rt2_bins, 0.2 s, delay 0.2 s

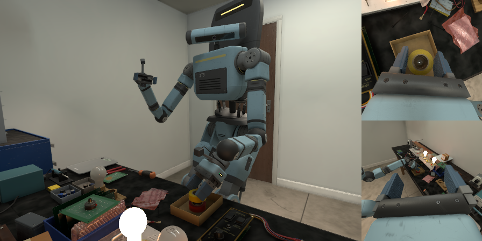R 547 -59 473, 25 97 -8, 95 -23 20, 94. L 646 480 67, 73 -13 -67, -17 -99 0, 57. Camera 1035 969 379, -56 -82 -13, -82 57 -3

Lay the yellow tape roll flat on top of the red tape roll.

0 128 128 128 128 128 128 0 128 128 122 128 128 128 120
